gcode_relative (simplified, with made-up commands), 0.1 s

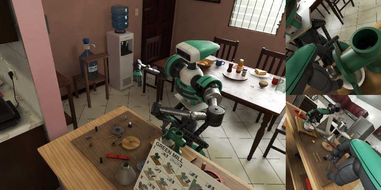R 354 -254 200, 17 46 -87, 29 82 49, 23, tips 15 28 124, 23 65 126, 6 66 125, -10 40 66, -22 39 59. L 385 278 146, 3 4 -100, 98 20 3, 45, tips 15 -17 125, 24 -76 125, 6 -76 125, -10 -41 66, -21 -40 59. Base. Camera 976 1117 1026, -37 -77 -52, -91 41 4

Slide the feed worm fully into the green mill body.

T1 G91 G1 X0.0 Y0.0 Z0.0 A0.0 B0.0 C0.0 S22.5
T2 G91 G1 X2.9 Y-11.6 Z0.4 A2.2 B0.6 C0.0 S44.6
T2 M100 (little) -0.4 1.1 0.8
